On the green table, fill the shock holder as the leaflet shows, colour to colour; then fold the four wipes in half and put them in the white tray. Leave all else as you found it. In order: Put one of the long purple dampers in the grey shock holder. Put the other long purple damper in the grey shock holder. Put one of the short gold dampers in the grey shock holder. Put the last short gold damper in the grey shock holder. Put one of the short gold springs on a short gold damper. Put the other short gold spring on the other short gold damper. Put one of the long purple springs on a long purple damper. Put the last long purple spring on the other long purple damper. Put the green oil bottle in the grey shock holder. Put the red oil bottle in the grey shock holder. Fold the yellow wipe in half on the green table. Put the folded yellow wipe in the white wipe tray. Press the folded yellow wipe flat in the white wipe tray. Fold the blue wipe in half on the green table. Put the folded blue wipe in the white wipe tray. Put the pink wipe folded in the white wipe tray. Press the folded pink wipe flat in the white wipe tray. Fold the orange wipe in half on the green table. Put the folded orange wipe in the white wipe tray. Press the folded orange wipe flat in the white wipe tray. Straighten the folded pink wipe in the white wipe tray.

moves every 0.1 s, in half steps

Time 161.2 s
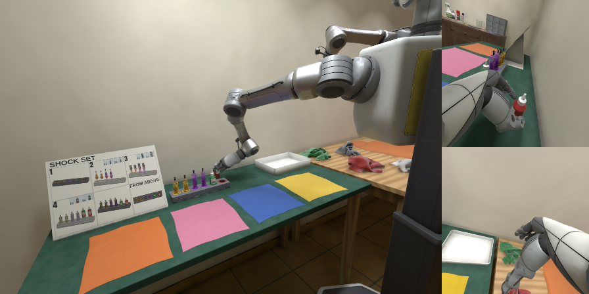C515 R632494536500600500494500600104t509490633i525612635m507613635r489613631e721450510 L489603532440564547562500579028t514480634i516419636m507453580r489457571e517507478

L495504504
hold
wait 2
Lt500496500i500505500
L502498499t501495500i500506500
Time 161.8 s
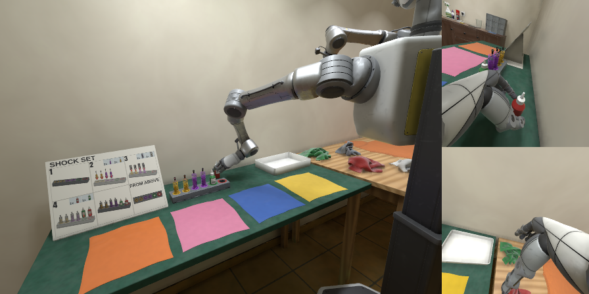C515 R632494536500600500494500600104t509490633i525612635m507613635r489613631e721450510 L488603532440564547562500579027t514480634i516420636m507453580r489457571e518508478

Lt501495500i500506500
Lt501496500i500507500
Lt500496500i500507500
Lt500496500i500507500
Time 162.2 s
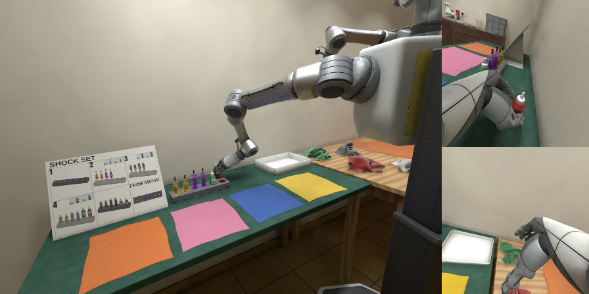C515 R632494536500600500494500600104t509490633i525612635m507613635r489613631e721450510 L488603532440564547562500579017t515474634i516428636m507453580r489457571e518508478

Lt501496500i501507500
Lt500498500i501505499
Lt500493498i501508497m500500498r500500499
Lt501488497i502511496m500500496r500500497
